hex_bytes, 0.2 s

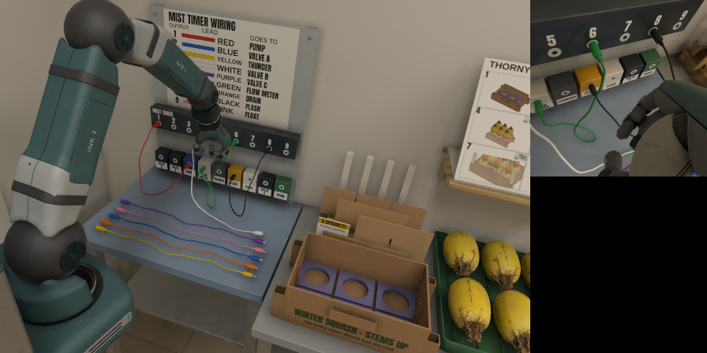R -125 551 995, -47 86 19, 86 39 33, 9, tips 18 30 106, 18 64 108, 6 44 74. Camera 779, 4 52 85, 100 -9 0

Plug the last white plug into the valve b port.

71A8A28257AE72768BE9A800800800800800800800800800
